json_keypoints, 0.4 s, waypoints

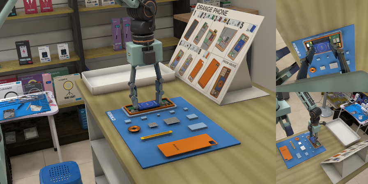R 531 163 43, 0 0 -100, 100 -5 0, 65. Camera 150 -782 467, 33 87 -36, 93 -37 -7
{"arm": {"points": [531.6, 163.1, 162.6, 488.8, 165.4, 42.8, 573.6, 161.3, 42.5]}}

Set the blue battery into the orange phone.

{"arm": {"points": [532.1, 162.8, 158.8, 491.1, 165.0, 38.9, 572.4, 161.2, 38.7]}}
